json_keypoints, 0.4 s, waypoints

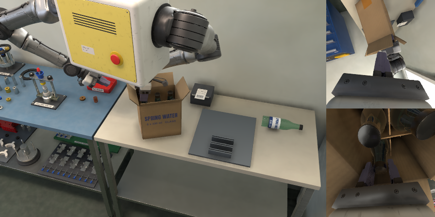R 290 125 1067, -10 12 -99, -78 -63 0, 36. L 187 258 1169, 41 -70 -58, 89 16 44, 0. Base. Camera -701 -592 2039, 64 39 -66, 50 -87 -3
{"right": {"points": [301.9, 110.4, 1185.3, 312.0, 142.9, 1066.9, 268.3, 107.7, 1066.8]}, "left": {"points": [137.5, 342.6, 1238.3, 195.5, 259.6, 1173.2, 177.8, 256.5, 1164.4]}, "base": [0.0, 0.0, 0.000]}

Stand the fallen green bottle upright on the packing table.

{"right": {"points": [302.7, 110.9, 1197.8, 312.6, 142.9, 1079.3, 269.4, 108.3, 1079.2]}, "left": {"points": [137.8, 346.7, 1237.1, 194.9, 262.7, 1172.4, 177.1, 259.9, 1163.5]}}
